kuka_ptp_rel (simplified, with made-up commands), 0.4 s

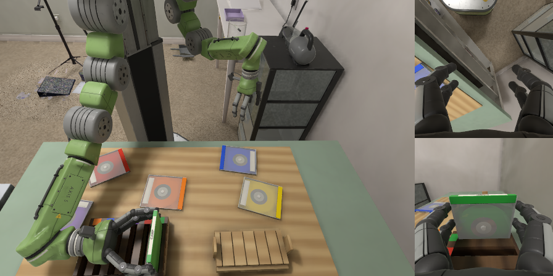R joints 62 21 33 21 131 -127 29, 508 -479 106, 77 64 -1, 64 -77 0, 111, tips 18 -65 147, 18 62 148, -18 62 147, -18 -65 147. L joints -14 -44 92 66 51 -138 -24, 423 119 85, 10 1 -99, 0 100 1, 100, tips 18 59 147, 18 -58 147, -18 -59 147, -18 59 147. Torso joints 647. Base. Camera 697 -535 662, -39 54 -75, 79 61 4

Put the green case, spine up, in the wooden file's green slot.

R: GRIP(126.1)
R: SET_thumb({thumb_x 0.0, thumb_y -20.4, thumb_z -2.4})
R: SET_index({index_x 0.0, index_y 26.7, index_z -2.2})
R: SET_middle({middle_x 0.0, middle_y 28.1, middle_z -2.2})
R: SET_ring({ring_x 0.0, ring_y -26.8, ring_z -3.0})
L: GRIP(100.9)
